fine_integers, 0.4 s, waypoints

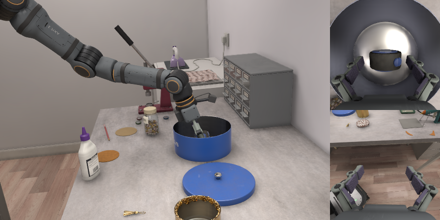R 452 -285 99, 63 54 -56, 65 -76 -1, 106. L 514 573 31, 22 23 -95, 72 -70 0, 106. Camera 1100 -251 501, -63 70 -33, 76 65 -8
45183,-28459,9931,-23616,-8550,-12484,10594,51437,57275,3085,-27447,-11553,-4542,10599

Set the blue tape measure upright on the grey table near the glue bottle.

45187,-28524,9943,-23614,-8549,-12488,10593,51461,57274,3089,-27459,-11557,-4556,6404
